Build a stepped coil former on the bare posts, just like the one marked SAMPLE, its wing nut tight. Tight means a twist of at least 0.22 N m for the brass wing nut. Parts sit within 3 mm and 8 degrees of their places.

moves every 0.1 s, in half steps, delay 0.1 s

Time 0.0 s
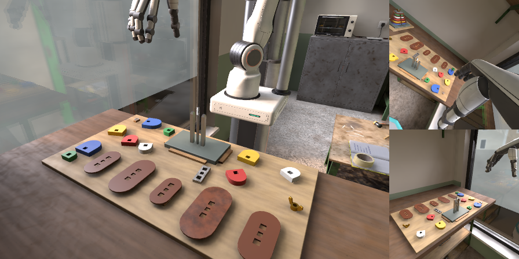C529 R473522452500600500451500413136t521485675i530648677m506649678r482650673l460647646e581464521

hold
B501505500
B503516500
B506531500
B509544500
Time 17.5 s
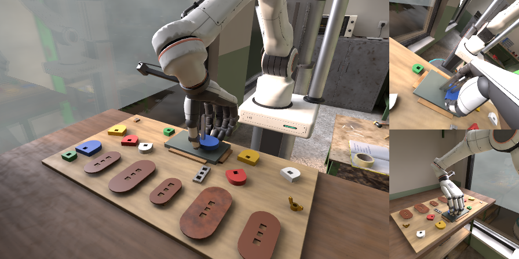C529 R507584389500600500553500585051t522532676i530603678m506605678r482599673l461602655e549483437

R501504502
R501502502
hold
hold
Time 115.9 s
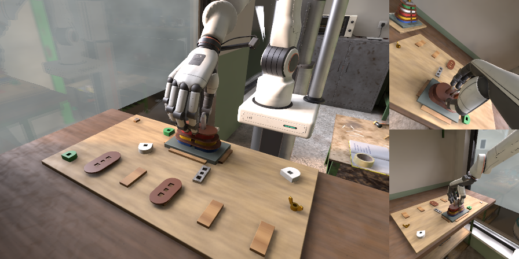C529 R504572391499600499449498414047t521533676i530601678m506602678r482601673l461605655e583460485

R501500502t500494501
Rt501497500
Rt500502500
hold
R500488500
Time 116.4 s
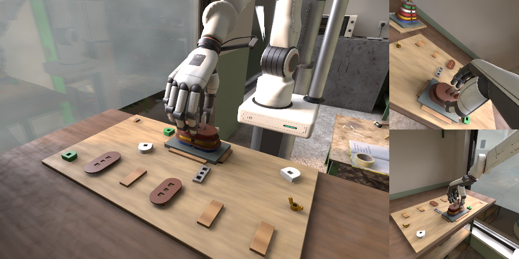C529 R504573391499600499449498414055t521527677i530604678m506604678r482604673l461607655e583460485

R500472500
R494450500500504500500
R487428501500510500500
R474426500502522499500
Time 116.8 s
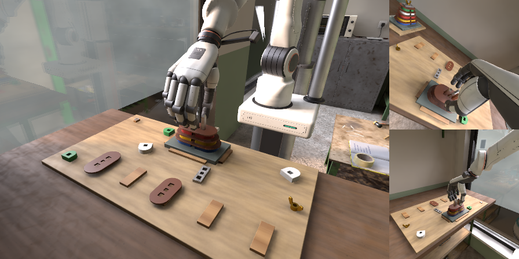C529 R503567391499600498448498414054t521529677i530604678m506604678r482604673l461607655e585460487

R458442497502536499500
R446460494502544499500
R441484493502546499500
R439504494500548500500
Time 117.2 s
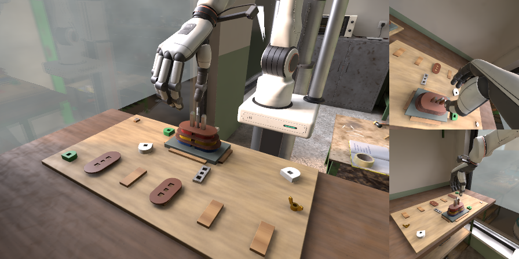C529 R493553390500600499426499433054t521529677i530604678m506604678r482604673l461607655e584460485

R437524493501550502500
R437546493503552501500
R435566493503554501500
R433580494501554502500
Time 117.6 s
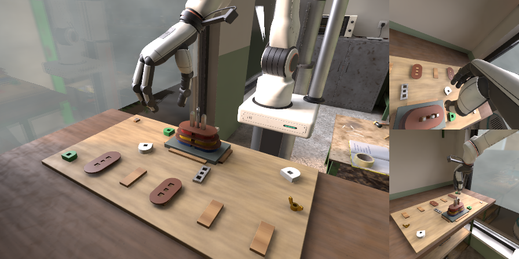C529 R481559389501600499408501461054t521529677i530604678m506604678r482604673l461607655e576460478

R435588493501552504500
R448586495501542504500
R469570497501526504500
R487544501501512502500
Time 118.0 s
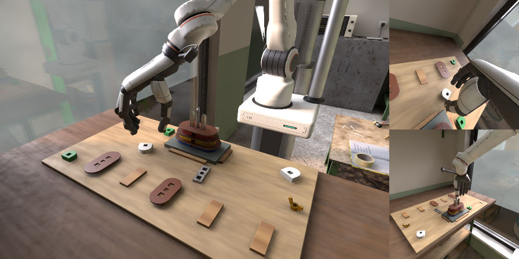C529 R468576387501600500400501498054t521529677i530604678m506604678r482604673l461607655e562466462

R498522501501504502500
hold
hold
hold
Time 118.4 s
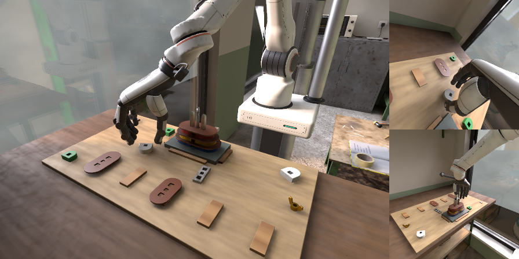C529 R466583387501600500400501503054t521529677i530604678m506604678r482604673l461607655e559468458

R501500502t500502500i500499500r500498500l500498500
R501502502t500506499i500497499m500499500
R501504502t500502500i500499500m501500500
R501506502499498503500i500499500m500498500l500500499
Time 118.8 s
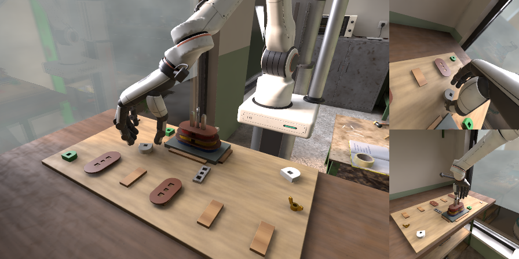C529 R466583387500600500400500503051t521531677i530603678m506604678r482603672l461605655e559468458

R499506503
R501506502
R501510502
R501510502
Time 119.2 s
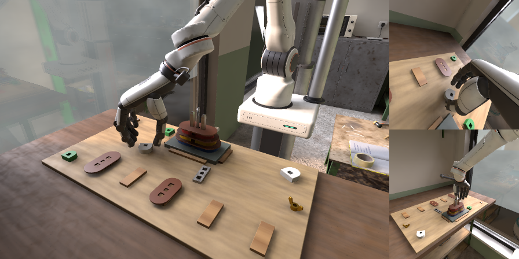C529 R466585387499600500400499502049t521531677i530602678m506602678r482602672l461605654e558469457

R501508502l500500501
R501506502
R503506501
R501506502
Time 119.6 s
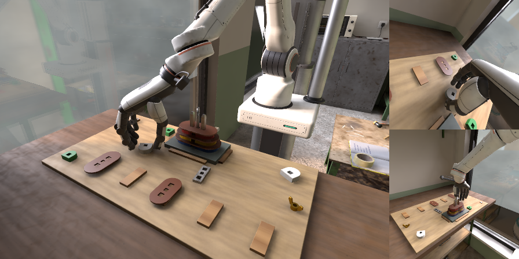C529 R466587387499600500400499502049t521531677i530602678m506602678r482602672l461606655e558469457

R501504502
R501504502
R501506502
R501498502
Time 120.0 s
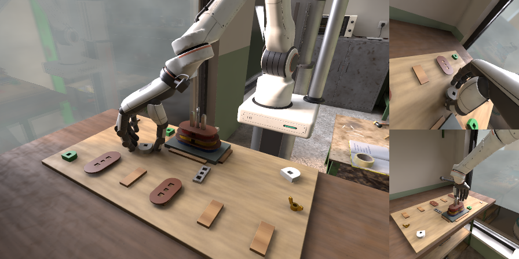C529 R466588387499600500400499502049t521531677i530602678m506602678r482602672l461605655e557469456

hold
hold
hold
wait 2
Rt500503500i500498500m500498500r500498500l500498500
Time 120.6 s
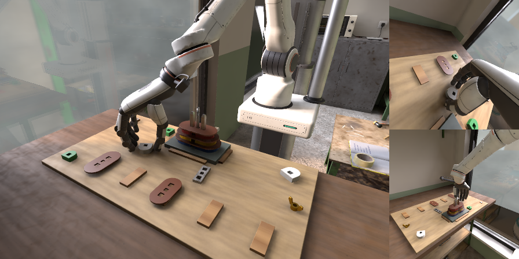C529 R466588387499600500400499502049t521531677i530602678m506602678r482602672l461605655e557469457

Rt500509500i500492500m500492500r500493500l500493500
Rt500503499i500496500m500497500r500494500l500494500
Rt501506499i500497500r500494500l500494500
Rt501512497i500495498m500498499r500495500l500495500
Rt501518496i500491498m500495499
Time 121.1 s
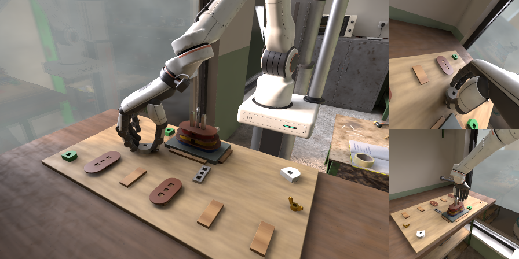C529 R466588387499600500400499502039t521537676i530597678m506597678r482596672l461599655e557469457

Rt501515496
Rm500495499
Rt501512497i499492498r500499500l500499500
R503492503
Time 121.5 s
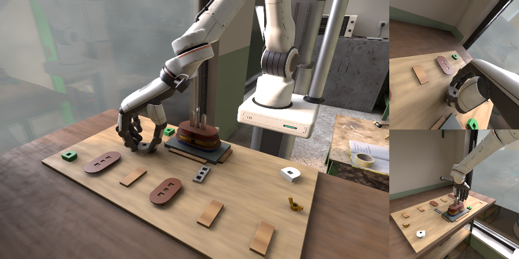C529 R466588387499600500400499502031t522543675i530595678m505597678r482592672l460595655e557469457

R503482503m501494498
R510456503500494500500
R520432503500484500500
R544414502500468500500
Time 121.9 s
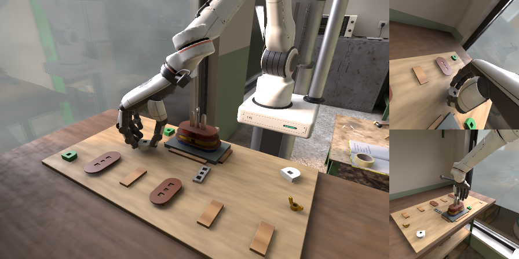C529 R467582387499600500400499499031t522543675i529595678m506596678r482591672l460594656e562466461

R564408505499452498500
R571412504499448498500
R569422505499448498500
R566434504501450497500
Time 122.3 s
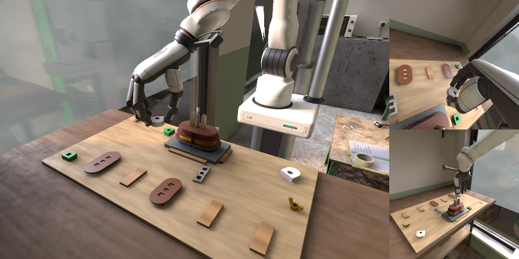C529 R479565388499600500405499470031t522543675i529595678m506596678r482591672l460594656e573461474

R564448505499450498500
R566462504499452496500
R566474504500452496500
R566488504500450496500
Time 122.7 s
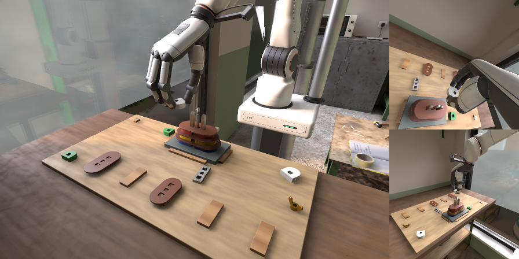C529 R495553389498600500426499433031t522543675i529595677m506596678r482591672l460594656e586460487

R562498505499452496500
R551500504499460496500
R538502502499472496500
R520512501500486496500
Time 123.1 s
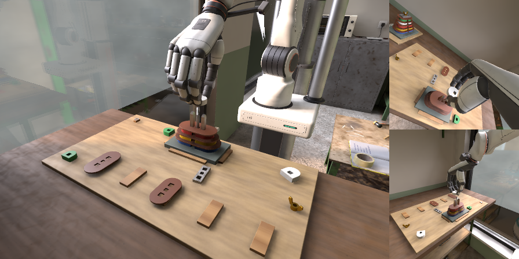C529 R507552389498600500451499413031t522543675i529595677m506596678r482591672l460594656e590460491

R507516502
hold
R499502503
hold
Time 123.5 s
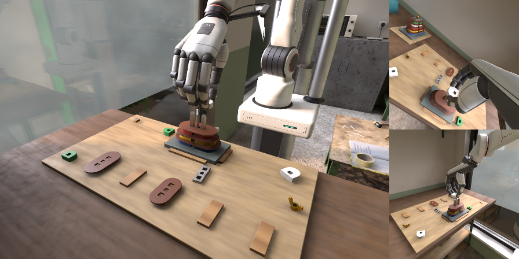C529 R509554389500600500455500411031t522543675i529595677m506596678r482591672l460594656e589460491

hold
R501506502498496501500
R503512501496492501500
R503516501496492501500
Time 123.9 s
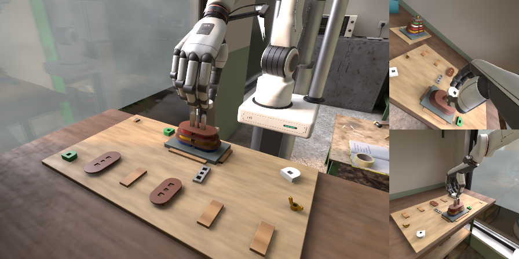C529 R509555390500600500456500410031t522543675i529595677m506596678r482591672l460594656e589460491

R503516501496492501500
R503518503
R501518502500498500500
R501518502
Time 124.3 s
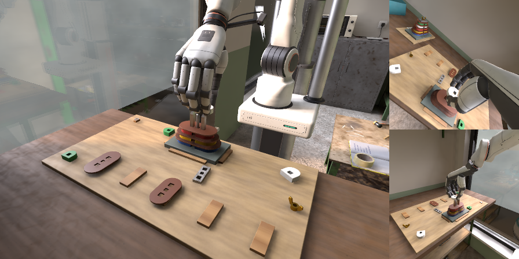C529 R510559390499600498461498408031t522543675i529595678m506596678r482591672l460594656e588460490

R501520502
R501520502
R500520500
R500524500
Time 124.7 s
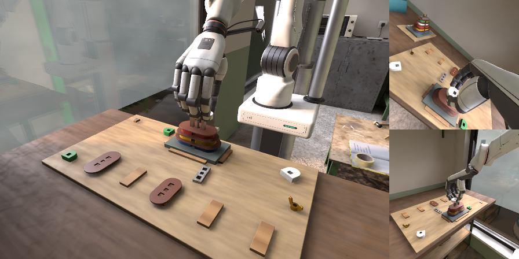C529 R510564390499600498461498408031t522543675i529595677m506596678r482591672l460594656e587460488

R501528502
R501526502
R499520503
R500514500
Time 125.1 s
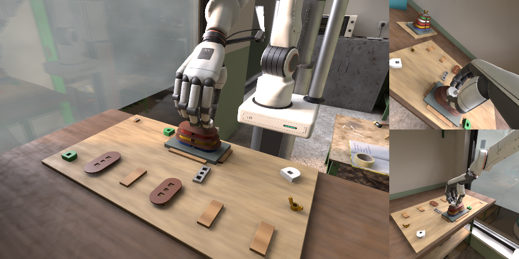C529 R510569390499600498461498408031t522543675i529595677m506596678r482591672l460594656e585460487

R500510500
R501506502
R501502502t499512497i500492498m500494498
hold
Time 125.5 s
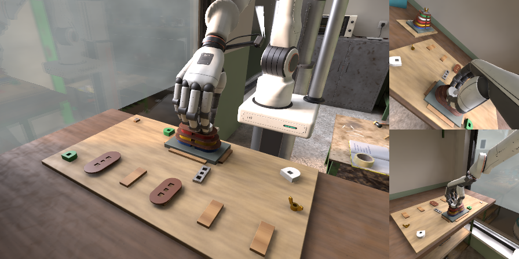C529 R510572390499600498461498408031t522543675i529595677m506596678r482591672l460594656e584460486

R500500500
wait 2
Rt500510498i500494499m500496499
Rt500503500i500498500m500498500
Rt500499500i500501500m500501500r500501500l500501500
Rt500499500i500501500m500501500r500502500l500502500
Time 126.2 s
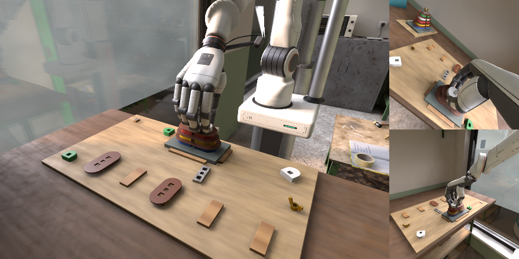C529 R510572389499600498461498408033t521541676i530595678m506596678r482591672l460594656e584460486

Rt500498500i500502500m500502500r500503500l500503500
Rt500498500i500503500m500503500r500503500l500503500
R501500502t500493500i500505500m500505500r500506500l500506500
Rt500493500m500503500r500508500l500509500
Rt500494500r500507500
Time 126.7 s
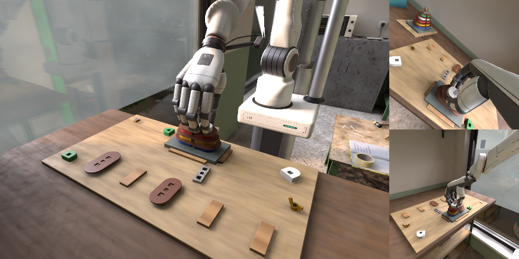C529 R510572390499600498461498408042t521536676i530599678m505601678r482597672l460600656e584460486

Ri500501500
hold
Rt500499501i500501500l501500500
R500494500
R500476500500502500500
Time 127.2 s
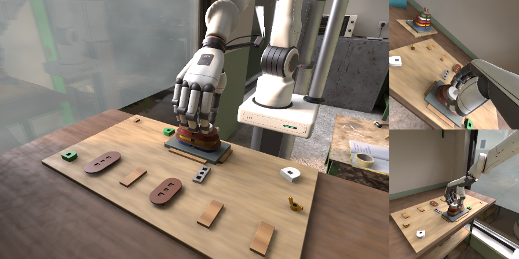C529 R510572390499600498461498408048t521532676i530601678m505601678r482602673l461606655e584460486

R504456499500506500500
R511444496500514500500
R520440490500522500500
R523444487502526499500
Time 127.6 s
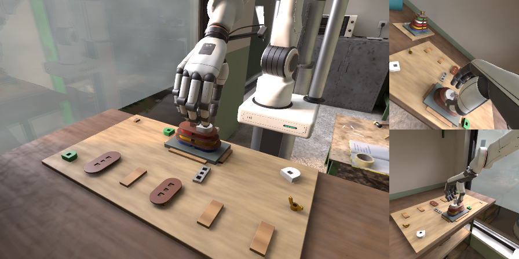C529 R511564389499600498456498410048t521532677i530602678m505601678r482602673l461606655e588460490

R523458487502528499500
R523474487500528500500
R525482486500528500500
R525484486502530499500
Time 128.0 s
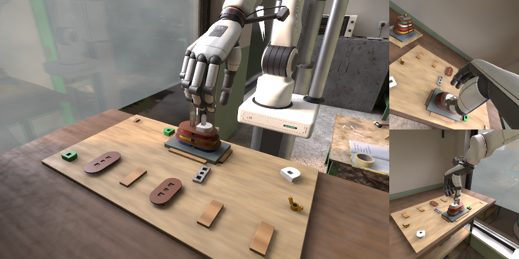C529 R516554386499600498436498423048t521532677i530602678m505601678r482602673l461606655e591460496

R526488483502534499500
R529496482500538500500
R531500481500538500500
R535502480502544499500
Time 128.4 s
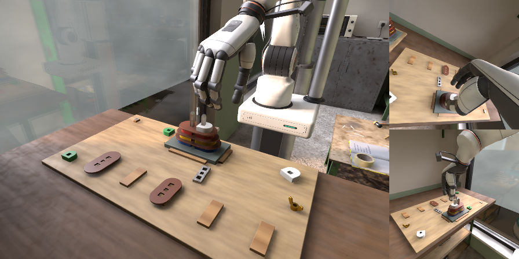C529 R522552382498600498418498444048t521532677i530602678m505601678r482602673l461606655e589460496

R544502474502556499500
R550502469502564499500
R552502469503566497500
R552504469503564497500
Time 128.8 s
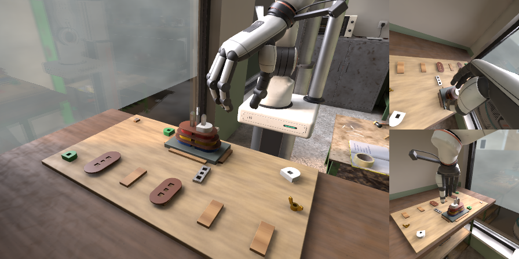C529 R532552376497600499401497484048t521532677i530602678m505601678r482602673l461606655e584460482

R550504469503564497500
R551508471503566497500
R551512471502564495500
R553530470502564495500
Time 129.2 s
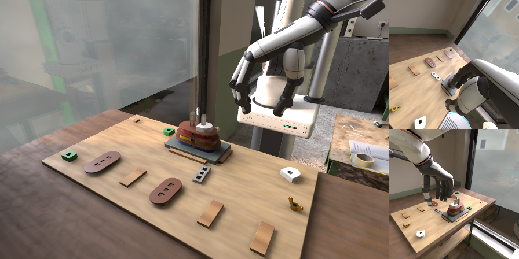C529 R543552370498600499406498534048t521532677i530602678m505601678r482602673l461606655e583463461

R551556471502564495500
R552580473500564496500
R548592475500562496500
R539592480500552496500
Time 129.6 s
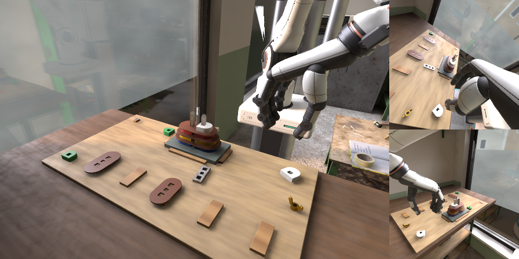C529 R554565363498600500433499574048t521532677i530602678m505601678r482602673l461606655e583474438

R529588486500538496500
R519564494498522494500
R509538501498510494500
R501516504
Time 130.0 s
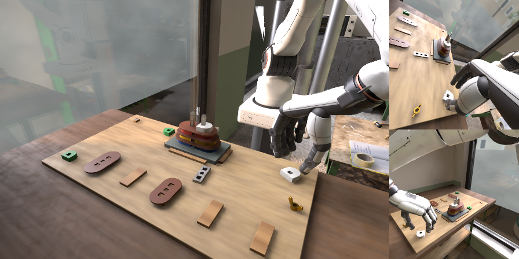C529 R559581360498600500454499589048t521532677i530602678m505601678r482602672l461606655e583481429

R499504503
hold
hold
hold
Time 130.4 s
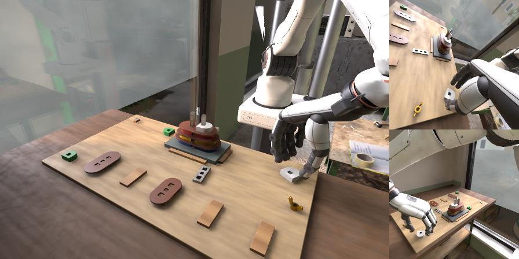C529 R560583360500600500454500589048t521532677i530602678m505601678r482602673l461606655e582481429

hold
hold
R500498504
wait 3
R500500504
R498502505
R498504505
R498506505
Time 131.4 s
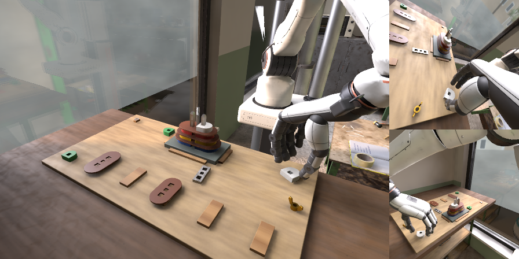C529 R559583360500600500454500589048t521532677i530602678m505601678r482602673l461606655e582481429

R500508504
R499508503
R501508502
R499510503
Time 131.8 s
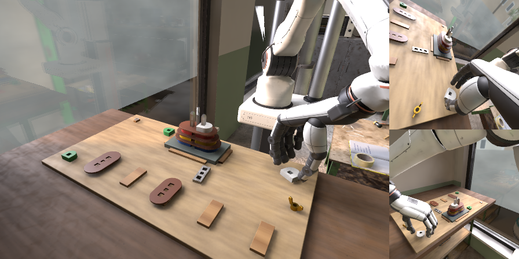C529 R559585361500600500454500589048t521532677i530602678m505601678r482602673l461606655e582481429

R499508503
R499506503
R500504504
R500504504
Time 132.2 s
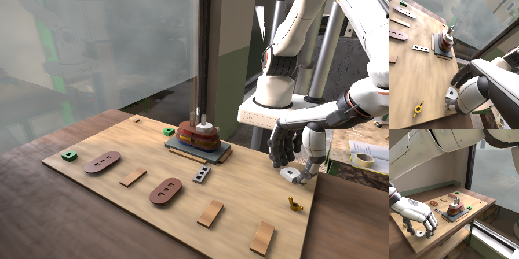C529 R559587360500600500454500589048t521532677i530602678m505601678r482602673l461606655e582482428

R499504503
R499506503
R499506503
R499498503
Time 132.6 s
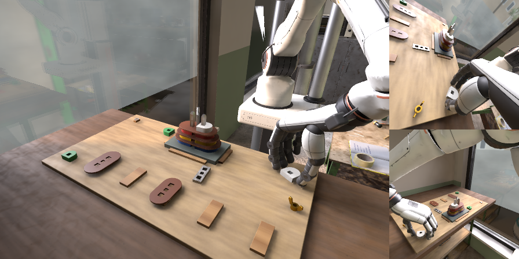C529 R559588360500600500454500589048t521532677i530602678m505601678r482602673l461606655e582482427

Rt501499500
hold
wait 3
Rt500503500i500498500m500497500r500498500l500499500
Rt500509500i500493500m500492500r500492500l500493500
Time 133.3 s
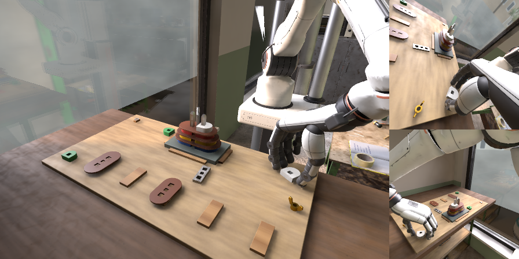C529 R559588360500600500454500589048t521532677i530601678m505601678r482602672l461605655e582482427

Rt500511500i500489500m500489500r500489500l500490500
R500498504t500503499i500499500m500499500r500494500l500493500
Rt501508498i500498499m500499499r500496500l500494500
Rt501515496i500495498m500498498
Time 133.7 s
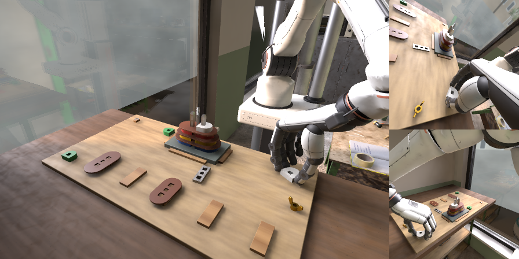C529 R559588361500600500454500589036t521538677i530596678m505595678r482593673l461597656e582482428

Rt501517496i499491498m500495498
R499490503t501514496
R497478503500498500500m501495499r500499500
R492454507500492500500t501513497i500491498
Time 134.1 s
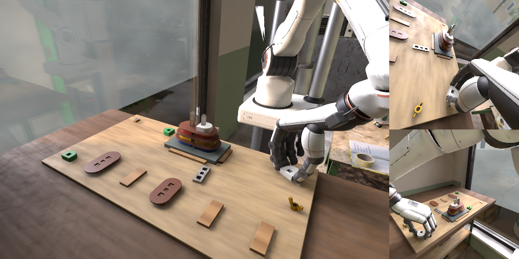C529 R559587361500600500454500589032t522542676i529596678m505595677r482591673l461594656e582482428

R484432513500484500500
R468412521500466500500
R452406530500450500500
R441404536501442502500
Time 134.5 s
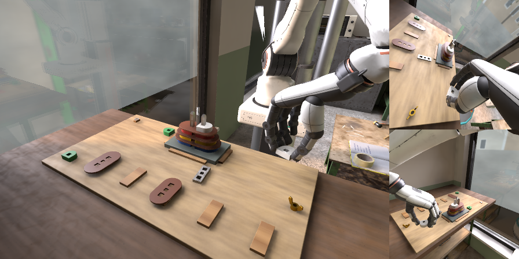C529 R554572364501600500437501578033t522541676i530595678m506595678r482590673l461594656e582475436

R437410538501438502500
R436426538501436502500
R435446541501434502500
R436472540499434503500
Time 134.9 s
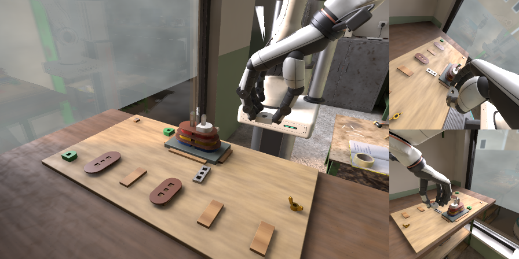C529 R540555371501600500408501540033t522541676i530595678m506595678r482590673l461594656e582464459

R436488540499436503500
R436496540499436503500
R436498538499436503500
R436498540497436503500
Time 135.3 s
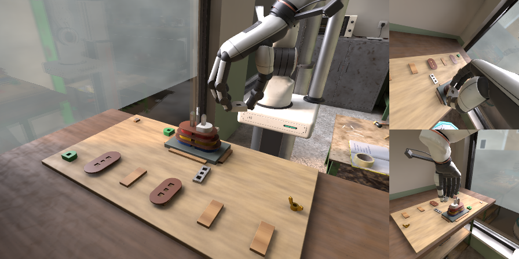C529 R524552381501600501401501484033t522541676i530595678m506595678r482590673l461594656e584460485

R440498539496438501500
R449498533496448501500m500494498
R456498526497458503500
R459498523497462503500
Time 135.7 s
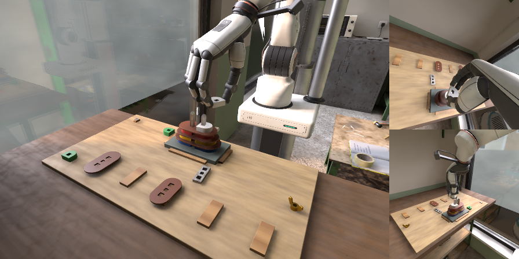C529 R514552387501600501414501449033t522541676i530595678m506595678r482590673l461594656e589460493

R461498522498466501500
R463496521498468501500
R467498520498470501500
R467498520498470501500
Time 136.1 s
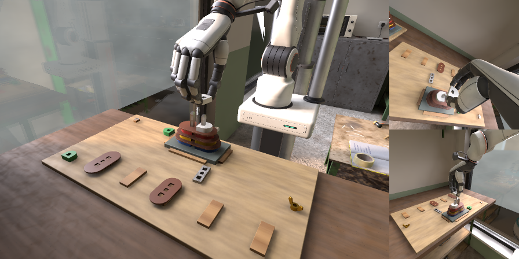C529 R506552391500600501431501428033t522541676i530595678m506595678r482590673l461594656e591460493

R469500519498470501500
R471502518498474501500
R479506513498482501500
R491512506
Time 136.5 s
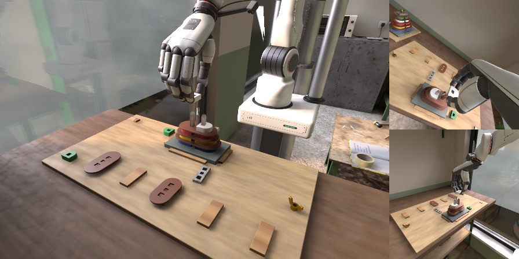C529 R500552395500600500448500415033t522541676i530595678m506595678r482590673l461594656e589460490

R499512503
hold
hold
hold
hold
